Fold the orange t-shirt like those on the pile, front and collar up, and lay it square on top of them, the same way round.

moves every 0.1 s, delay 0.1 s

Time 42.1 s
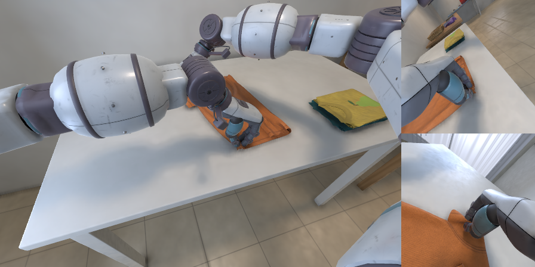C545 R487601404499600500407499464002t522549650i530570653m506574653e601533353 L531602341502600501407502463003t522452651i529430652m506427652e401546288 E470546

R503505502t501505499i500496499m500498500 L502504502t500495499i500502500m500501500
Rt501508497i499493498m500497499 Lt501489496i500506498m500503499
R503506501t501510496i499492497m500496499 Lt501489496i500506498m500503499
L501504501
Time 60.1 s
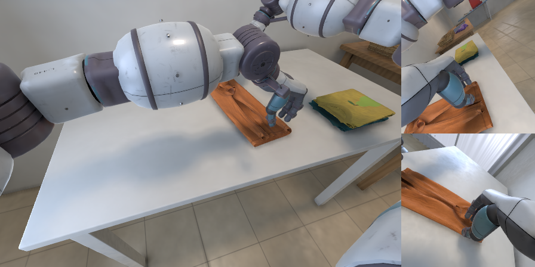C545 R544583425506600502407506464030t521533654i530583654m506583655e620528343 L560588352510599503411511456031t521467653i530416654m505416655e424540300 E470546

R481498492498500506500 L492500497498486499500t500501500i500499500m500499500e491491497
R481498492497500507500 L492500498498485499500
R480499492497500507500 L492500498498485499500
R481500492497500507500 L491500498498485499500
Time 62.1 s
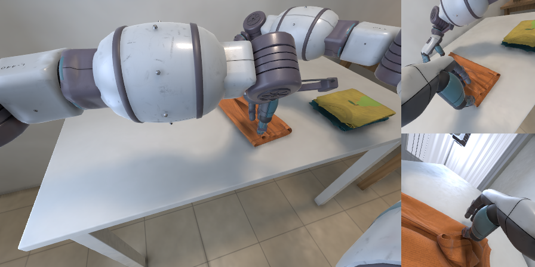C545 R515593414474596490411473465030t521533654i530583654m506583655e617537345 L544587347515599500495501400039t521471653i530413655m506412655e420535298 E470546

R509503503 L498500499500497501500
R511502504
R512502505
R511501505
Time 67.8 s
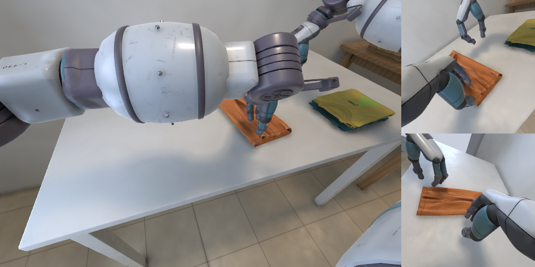C545 R578578397512598487402513514030t521533654i530583654m506583655e654535312 L543587347514599500498501400039t521471653i530412655m506412655e420535298 E470546

R511508465500517498500e522525462
R506509464501518499500e520530461
R502511464501517500500e517532462
R497509468501516501500e512533467
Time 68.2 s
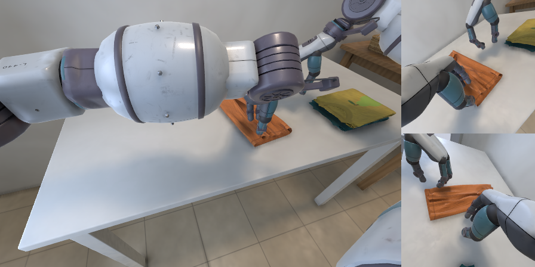C545 R582581382511598485409516538030t521533654i530583654m506583655e663544296 L543587347514599500498501400039t521471653i530412655m506412655e420535298 E470546

R493509470501515503500e509532469
R490508472502514504500e506533471
R488507473502512504500e502533476
R486505476502511505500e501532477
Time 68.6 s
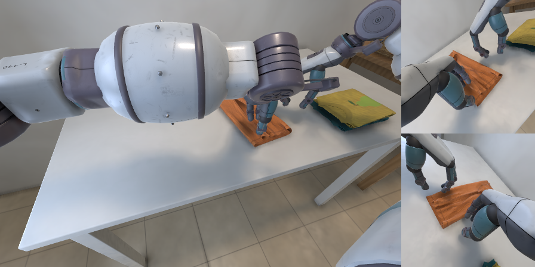C545 R578585370504599486418512557030t521533654i530583654m506583655e668557283 L543587347514599500498501400039t521471653i530412655m506412655e421535298 E470546

R485504479501510505500e499528482
R486502481501509505500e498525484
R486502484502508505500e497523486
R488501487502506505500e497521487
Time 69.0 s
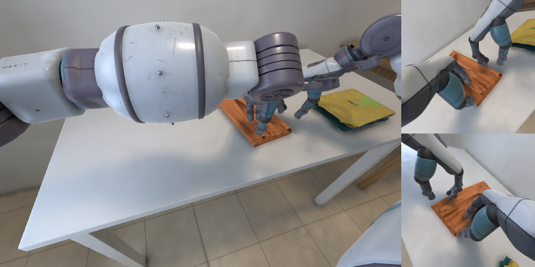C545 R572586361496599488427505568030t521533654i530583654m506583655e667570275 L543587347514599500498501400039t521471653i530412655m506412655e421535298 E470546

R490500489501505504500e497517491
R493500492500503503500e497511495
R496500496500502502500e498507497
R498500498
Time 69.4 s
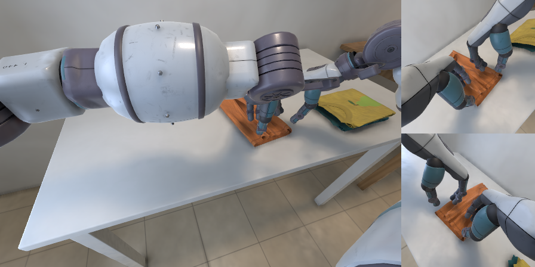C545 R568586357490599490431500573030t521533654i530583654m506583655e666577271 L543587347514599501498501400039t521471653i530412655m506412655e421535298 E470546

hold
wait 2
R499500501
R498500501 L498500500500499500500 B500500499
R496500501500499500500 L495500500 B500499496
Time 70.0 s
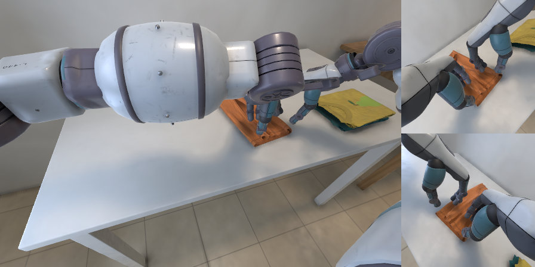C545 R568586357490599490432500573030t521533654i530583654m506583655e666577271 L543587347514599501498501400039t521471653i530412655m506412655e421535298 E470546

R493500500 L493500500500499500500 B501499494
R490500501500498500500 L492500500500498500500e493497497 B501499492
R487500501500498500500 L489500500499498500500e491497496 B501499490
R485500501500497500500 L486500499499498500500e488498495 B501498488
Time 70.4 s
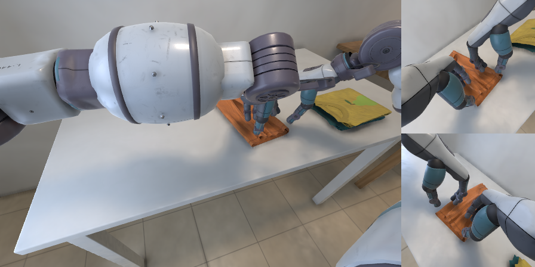C545 R565587357490599490430500572030t521533654i530583654m506583655e666576273 L540587347514599501500501400039t521471653i530412655m506412655e418535297 E470546

R483500501500497500500 L484500499500497500500 B501498486
R481500502500497500500 L482500499500497500500 B502498485
R479500502500497500500 L480500499500497500500 B502498483
R477500501500496500500 L478500498500496500500 B502497481
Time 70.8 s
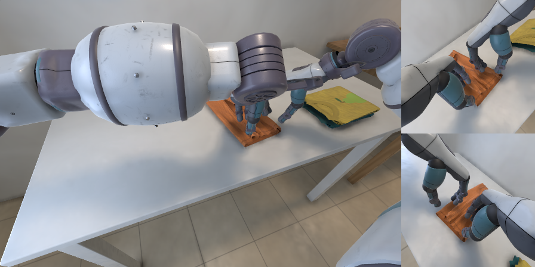C545 R558586358491599490427500569030t521533654i530583654m506583655e665571279 L534587347514599501504500400039t521471653i530412655m506412655e413534295 E470546

R476500501500496500500 L477500497500496500500e483498491 B502497480
R475500500500496501500 L476500497500495500500e482497490 B502497479
R473501500500496501500 L475500496500495500500e481498489 B502497478
R471500499500495500500 L474500496500495500500e480499488 B502496476
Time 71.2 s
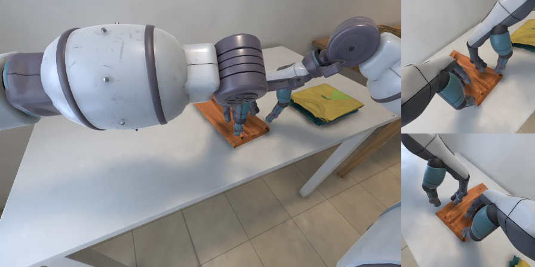C545 R548586358491599489424501565030t521533654i530583654m506583655e664563288 L524587346514599502510501400039t521471653i530412655m506412655e406534291 E470546

R471500499500495500500 L473500495500496501500 B503496476
R471500499500495501500 L473500495499496501500 B503496475
R470500498500495501500 L472500495499495500500 B503497475
R469500497500495500500 L471500494500495500500e479499485 B502497475
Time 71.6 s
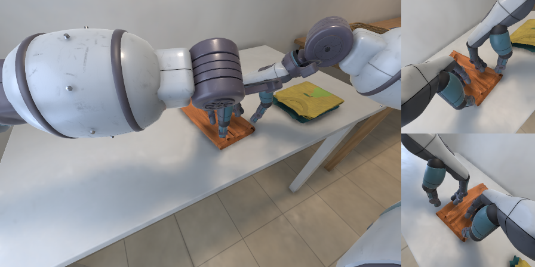C545 R537587358492599489420501560030t521533654i530583654m506583655e663552297 L514587344514599503516501401039t521471653i530412655m506412655e399535287 E470546

R469500496500495500500 L472500492500495500500e480497485 B502496475
R470500496500495501500 L473500492500495500500e482498485 B502496475
R472500496500495501500 L474500493500495500500e481500484 B503496476
R473500496500496500500 L474501492500495500500e482500484 B503497476
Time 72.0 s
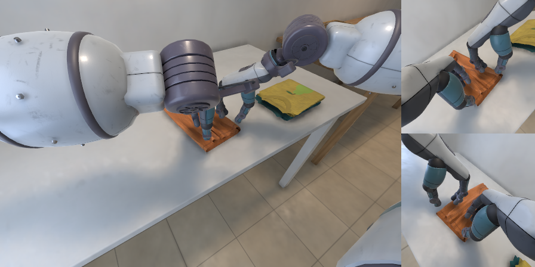C545 R523586356493599488415500553030t521533654i530583654m506583655e656537309 L501587341514599504524501403039t521471653i530412655m506412655e389534279 E470546

R472501494500496500500 L474500492499495501500 B502497477
R473500494500496500500 L476499492499496501500 B502497478
R476500494500496501500 L478499492500496500500 B502497479
R478500495500496501500 L480501492500496500500 B502497480
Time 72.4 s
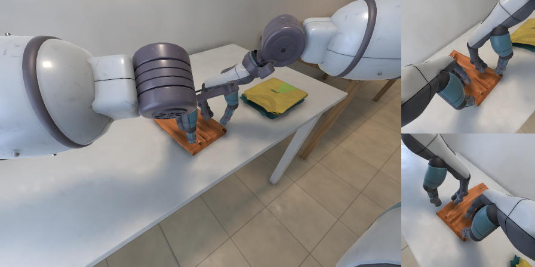C545 R511586354494599488412501548030t521533654i530583654m506583655e648523319 L491587337513599504530500405039t521471653i530412655m506412655e382534273 E470546

R479501495500496500500 L480501492500496500500e487498486 B502497482
R480500495500496500500 L482500493500497500500 B502497484
R482499495500497500500 L484500493500497500500 B501498485
R485500496500498500500 L487500494 B501498486
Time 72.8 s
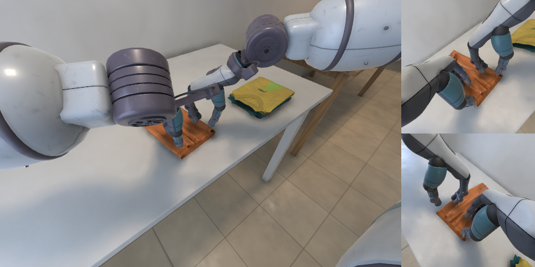C545 R503586352495599487410500543030t521533654i530583654m506583655e641514325 L483587334513599506535501406039t521471653i530412655m506412655e376534267 E470546

R488500496500498500500 L489500495500498500500 B501499488
R490500497500498501500 L491500496500498500500 B501499491
R492500498 L492500497 B501499493
R494500499500499500500 L495500498 B501499495
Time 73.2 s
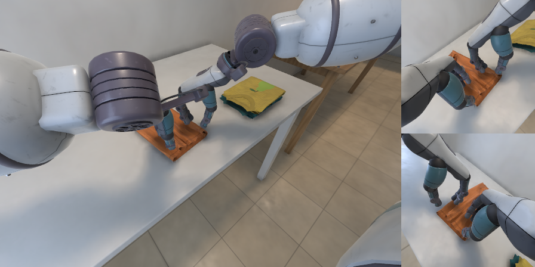C545 R497586350495599487408500539030t521533654i530583654m506583655e634510329 L478587332513599506538501408039t521471653i530412655m506412655e372535262 E470546

R497500499 L498500499500499500500
L499500499
hold
hold
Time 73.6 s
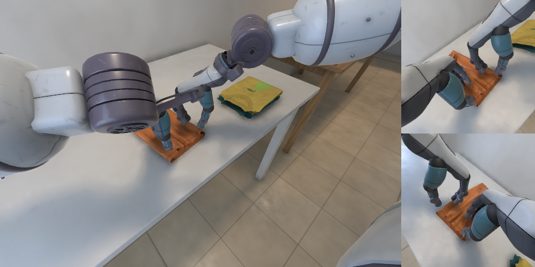C545 R495586350495599487408500539030t521533654i530583654m506583655e633508330 L476587331513599506540501408039t521471653i530412655m506412655e372535261 E470546

hold
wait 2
R501500501
R502499501
R503499502500501500500
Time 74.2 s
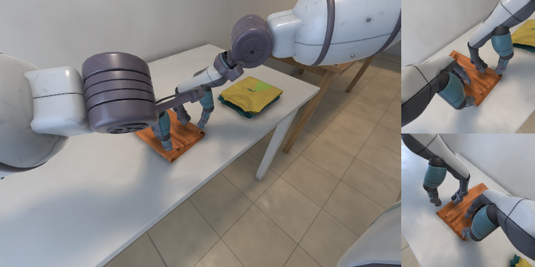C545 R495586350495599487408500539030t521533654i530583654m506583655e633508330 L476587331513599506540501408039t521471653i530412655m506412655e372535261 E470546

R505499503
R506499504501501499500e505498496
R507499504501502499500e505496495
R507498504e505498495
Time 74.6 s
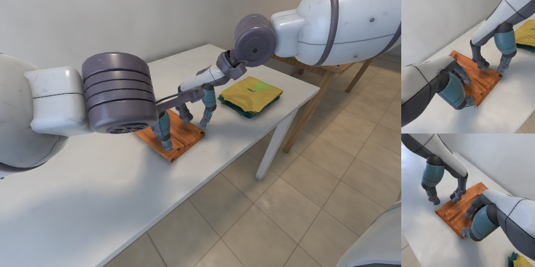C545 R497586351495599487408500540030t521533654i530583654m506583655e635509329 L476587331513599506540501408039t521471653i530412655m506412655e372535261 E470546

R509498505501502500500e508501493
R510498507501503499500e509500493
R512498506501503499500e509501492
R512498507501503499500e509501492
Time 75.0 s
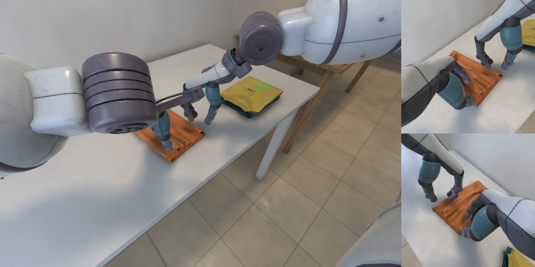C545 R501585353495599489410500543030t521533654i530583654m506583655e637509326 L476587331513599506540501408039t521471653i530412655m506412655e371535261 E470546

R513498507501503499500e510502491
R513498507500503500500e509502491
R513498506500503500500e511503490
R514498507501503499500e510505491
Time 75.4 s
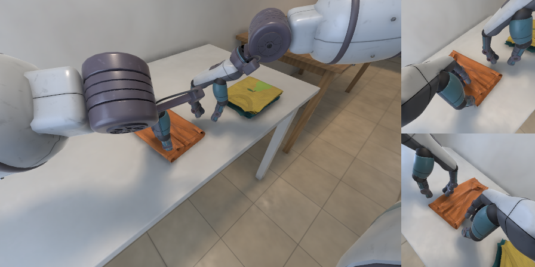C545 R506584356495599490412500547030t521533654i530583654m506583655e641510322 L476587331513599506540501408039t521471653i530412655m506412655e372535261 E470546

R514499506501503499500e510507491
R514499506500504500500e510506490
R514498505500504500500e511506489
R514499505500503500500e510508490
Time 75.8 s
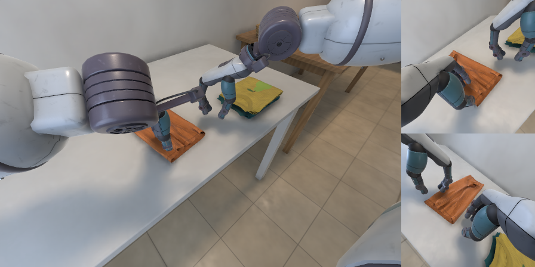C545 R512584359495599491414500551030t521533654i530583654m506583655e646513318 L476587331513599506540501408039t521471653i530412655m506412655e372535261 E470546

R513500505500503500500e510511491
R512500505500503500500e510509491
R512500503500503500500e509511491
R511500502500503500500e508513492
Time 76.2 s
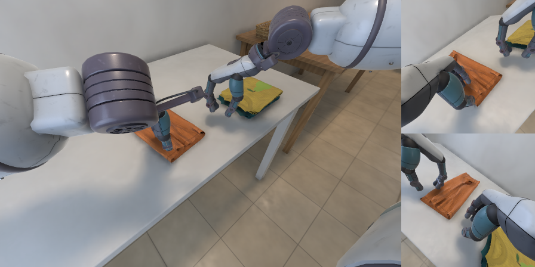C545 R517584361494599491417500555030t521533654i530583654m506583655e650517314 L476587331513599506539501408039t521471653i530412655m506412655e371535261 E470546

R509501502499503501500e507514493
R508502502499502501500e506514494
R506503501499502501500e505514495
R505502501e503515497
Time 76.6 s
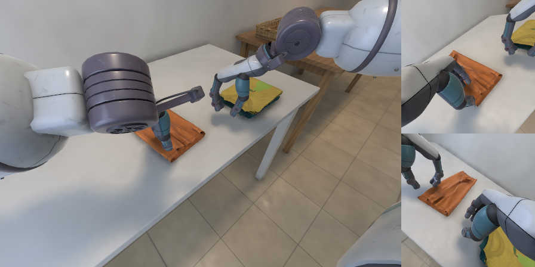C545 R521584362492599490419499558030t521533654i530583654m506583655e654524311 L476587331513599506540501408039t521471653i530412655m506412655e371535261 E470546

R503502500499501501500e505516496
R502503499e504517497
R500503498499500501500e500517499
R498503498499500501500e499518501
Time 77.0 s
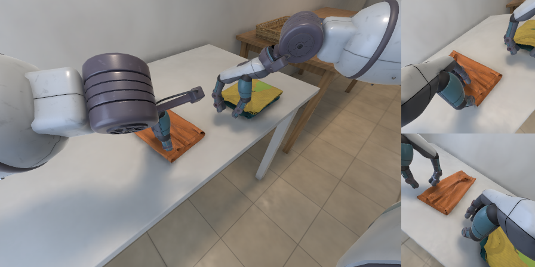C545 R523585362490599489420499560030t521533654i530583654m506583655e656531310 L476587331513599506539501408039t521471653i530412655m506412655e371535261 E470546

R496503498498500502500e499519502
R495503498e498519503 Le500499500
R493503497499499501500e496519505
R491502496499498501500e494518507
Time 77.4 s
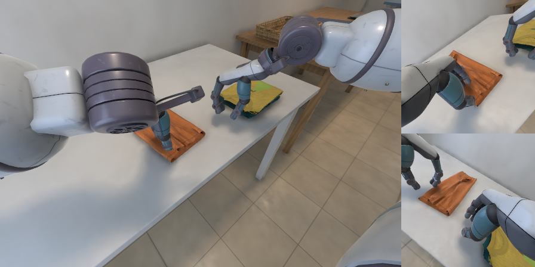C545 R521586361488598487420498560030t521533654i530583654m506583655e655538310 L476587331513599506540501408039t521471653i530412655m506412655e372535261 E470546

R490502496499498501500e494518507
R490502496499498501500e495516506
R488501496500497501500e493514508
R487501495500497500500e492512510
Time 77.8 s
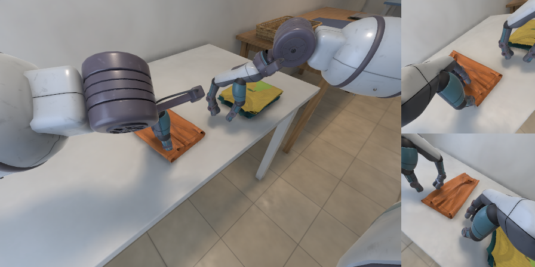C545 R517587359487598485418498557030t521533654i530583654m506583655e653545313 L476587331513599506540501408039t521471653i530412655m506412655e372535261 E470546

R487500495500497500500e491512510
R487500495499497500500e491512510
R486500495500497500500e490510511
R487500495500497500500e491508510
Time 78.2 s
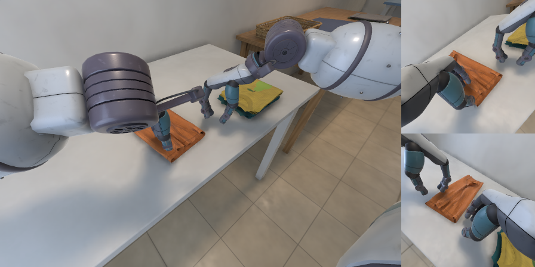C545 R512587357488598484416498554030t521533654i530583654m506583655e649551317 L476587331513599506540501408039t521471653i530412655m506412655e372535261 E470546

R486499495500496500500e490507511
R487498496500496500500e489506511
R487498495501497500500e490505510
R488498495501497499500e491502510
